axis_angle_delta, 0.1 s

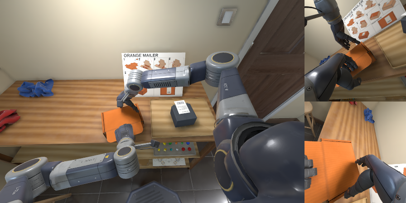R 535 -54 918, -7 -18 -98, 73 66 -17, 96, tips 15 -10 124, 21 102 125, 4 104 125, -12 105 122, -28 103 103. L 387 -21 887, 25 -2 -97, -96 7 -25, 31, tips 15 -24 124, 21 -70 125, 4 -70 125, -12 -70 122, -27 -72 109. Base. Head -21 49. Camera 106 -29 1442, 61 -24 -75, -36 -93 0

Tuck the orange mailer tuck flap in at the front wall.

right position: 3.1 1.2 -1.1; rotation: -0.39 -0.15 -0.91 3.3; thumb: 0.0 0.0 0.0; index: 0.0 0.1 0.0; middle: -0.1 0.0 0.0; ring: 0.0 0.0 -0.1; little: 0.0 0.0 0.0
left position: 0.0 0.0 -0.1; rotation: 0.47 -0.88 0.00 0.7; gripper: 3.1; thumb: 0.0 0.0 0.0; middle: 0.0 0.0 0.0; ring: 0.0 0.0 0.0; little: 0.0 0.0 0.0
base: 0.0 0.0 0.0
